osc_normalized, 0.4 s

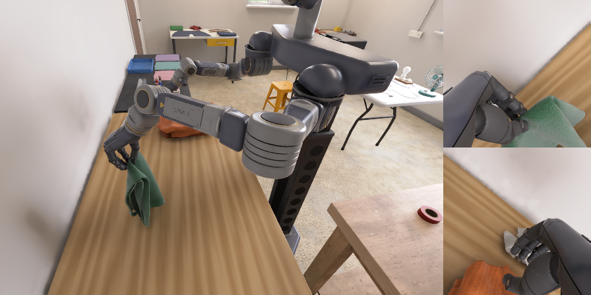R 500 -353 983, 9 0 -100, 100 0 9, 30, tips 15 25 124, 21 69 125, 4 69 125, -12 70 122, -27 71 109. L 604 146 1075, 0 0 -100, -98 19 0, 3, tips 14 -34 125, 22 -51 126, 3 -53 126, -13 -49 122, -28 -49 109. Base. Camera 448 661 1507, -19 -76 -62, -98 22 4

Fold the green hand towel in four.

[0.000, 0.000, 0.000, 0.000, 0.000, 0.000, 0.38, 0.000, 0.000, 0.000, 0.000, 0.000, 0.000, 0.000, 0.000, 0.000, 0.000, 0.000, 0.000, 0.000, 0.000, 0.000, 0.067, 0.077, -0.021, 0.003, 0.000, 0.184, 0.99, 0.000, 0.000, 0.000, 0.000, 0.000, 0.000, 0.000, 0.000, 0.000, 0.000, 0.000, 0.000, 0.000, 0.000, 0.000, 0.000, 0.000, 0.000]
